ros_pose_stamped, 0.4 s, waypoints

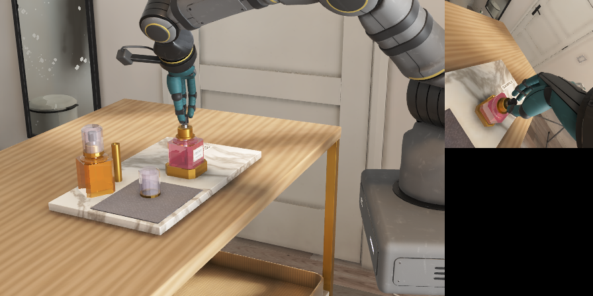R 488 -140 948, -4 1 -100, -14 -99 0, 19, tips 13 23 105, 21 55 106, 6 55 105. Camera 304 1022 1298, 9 -94 -33, -100 -9 -2
pose: {position: {x: 0.4880, y: -0.1402, z: 0.9475}, orientation: {x: -0.997, y: 0.071, z: 0.021, w: 0.003}}
gripper: {position: 0.0189}
thumb: {thumb_x: 0.0130, thumb_y: 0.0233, thumb_z: 0.1050}
index: {index_x: 0.0206, index_y: 0.0549, index_z: 0.1057}
middle: {middle_x: 0.0059, middle_y: 0.0548, middle_z: 0.1051}

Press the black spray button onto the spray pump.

pose: {position: {x: 0.4846, y: -0.1260, z: 0.9609}, orientation: {x: -0.997, y: 0.071, z: 0.003, w: -0.002}}
gripper: {position: 0.0193}
thumb: {thumb_x: 0.0130, thumb_y: 0.0235, thumb_z: 0.1050}
index: {index_x: 0.0196, index_y: 0.0549, index_z: 0.1057}
middle: {middle_x: 0.0059, middle_y: 0.0553, middle_z: 0.1054}
